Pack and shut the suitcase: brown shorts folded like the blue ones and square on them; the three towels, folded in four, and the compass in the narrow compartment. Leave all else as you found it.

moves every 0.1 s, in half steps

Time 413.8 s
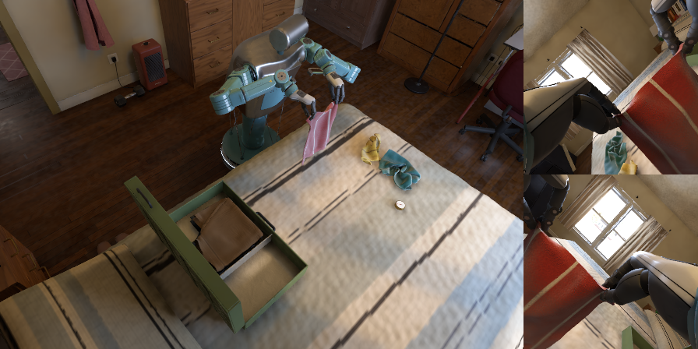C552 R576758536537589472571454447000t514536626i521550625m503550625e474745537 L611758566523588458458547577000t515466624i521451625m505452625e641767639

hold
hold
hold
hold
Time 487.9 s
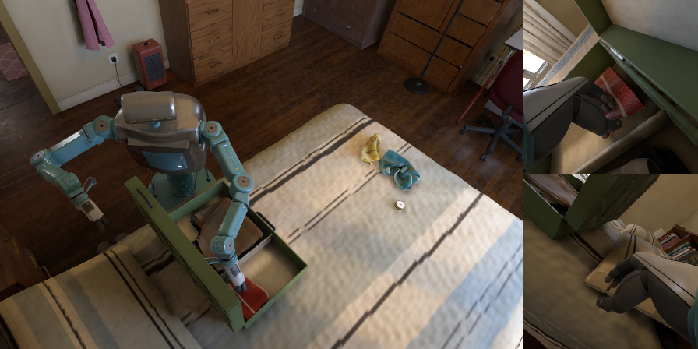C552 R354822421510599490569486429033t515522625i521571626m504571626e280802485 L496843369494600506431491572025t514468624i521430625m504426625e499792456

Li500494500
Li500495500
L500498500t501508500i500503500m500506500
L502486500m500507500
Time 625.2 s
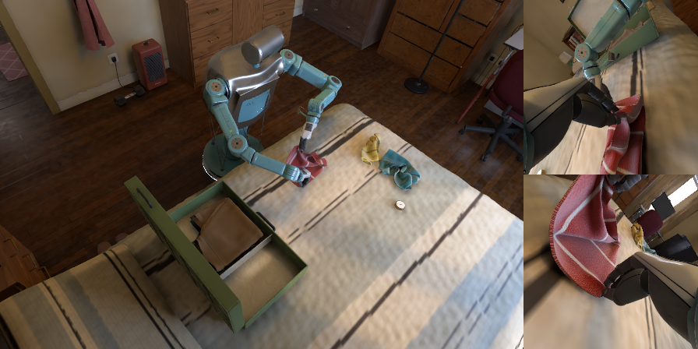C552 R579849505511599498578493562000t515543623i521558624m504547624e493794517 L578821547496599486527514595000t514461626i522445627m504448627e621791638

R494466498502514500500t502514495 L516476503498492500500
R492454498502518498500 L520472505498490500500i499509497
R492448498504518498500 L520468503498488500500e510478508
R494448498504518500500 L520468503498488500500
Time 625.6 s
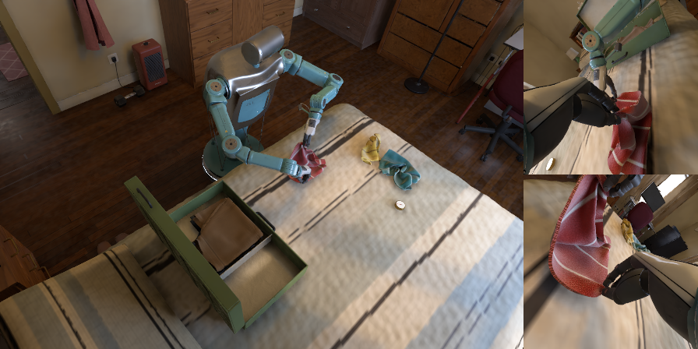C552 R577839504511599498585491551000t515543623i522558624m504546624e487792513 L582814547497599484520516597000t514461626i522446627m504448627e623787639

R494448498504518500500 L520468503498488500500
R494448496504518500500 L522468503498488500500
R492450496504518498500 L522468503498486500500
R492452496504520498500 L522470503498486500500
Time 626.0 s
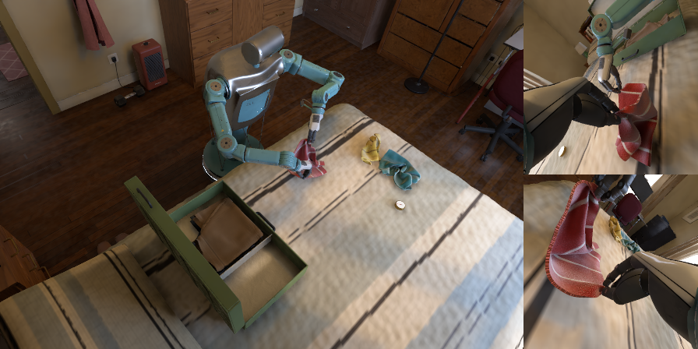C552 R576830504511599499591490541000t515543623i522558624m504546624e482789510 L586808548498599483512517598000t514461626i522446627m504448627e624784641

R490454496504524496500e467478484 L524472503496484500500
R490456496502526494500 L524474503496484500500
R488456495502526494500 L524474503496484500500
R488456495504526494500 L524474503496482500500
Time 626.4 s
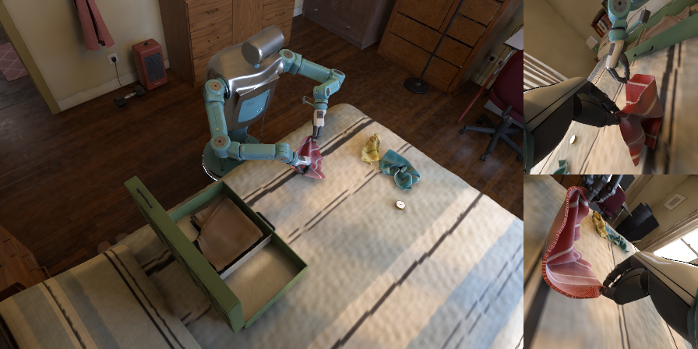C552 R574819503515599499597485521000t515543623i522558624m504546624e475785507 L591802548501598480499520598000t514461626i522446626m504448627e625782643

R490456494504526494500 L526476503496482500500
R490456494502526494500 L524476503496484498500m500506497
R490456494502526494500i499491497 L524474503496484498500
R490456496504526494500 L524474503494482500500
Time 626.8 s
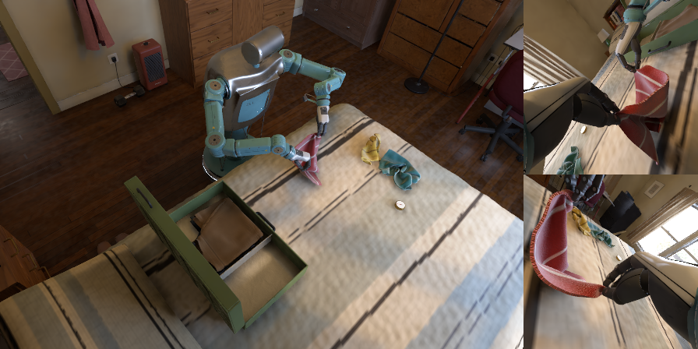C552 R572809501519598498598481501000t515544623i522558624m504546624e469781506 L597796549504597477487523596000t513461626i522446626m503448627e626780644

R488456495504526494500 L524476503494482500500
R490456496502526494500i499491497 L524476503496484500500
R490458494502526494500 L524474501496484500500
R490458496502526494500 L526474501496482500500
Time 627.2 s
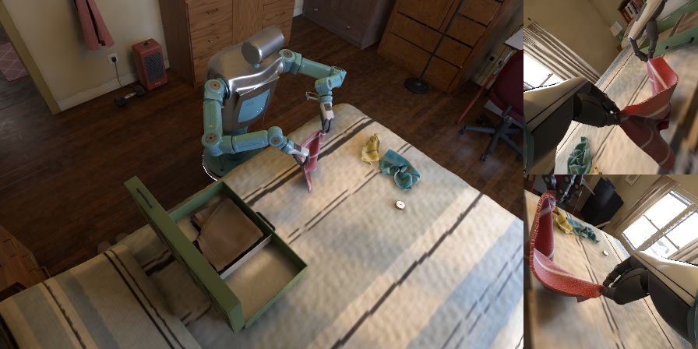C552 R570800500523597496596477482000t514543623i522558625m504546624e466778505 L602791549507596474475527593000t513461626i522446626m503448627e626778644

R488462497500526496500 L526476499496482498500
R490464498498526496500 L526478497498482498500
R490468498498526496500e496480498 L524480497498482498500
R490468500498526496500 L524480497496482498500
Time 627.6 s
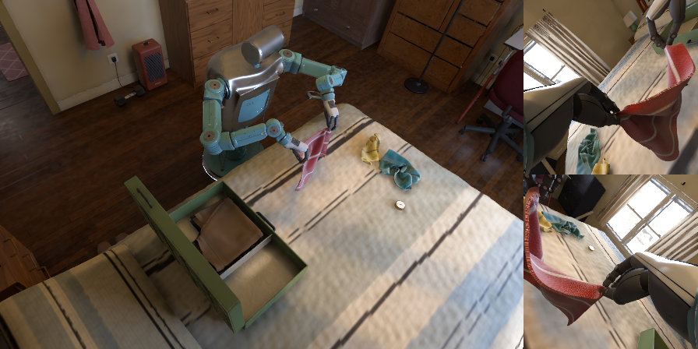C552 R568792499525596490589473464000t514543623i522558624m504546624e465775504 L608786549512596473463529588000t513461626i522446626m503448627e626776643

R490468500496528496500 L526480495496482498500
R492468500496528496500 L526480495498482498500
R492466500498526496500 L526480495498484498500
R490466500498526496500 L524480497496484498500
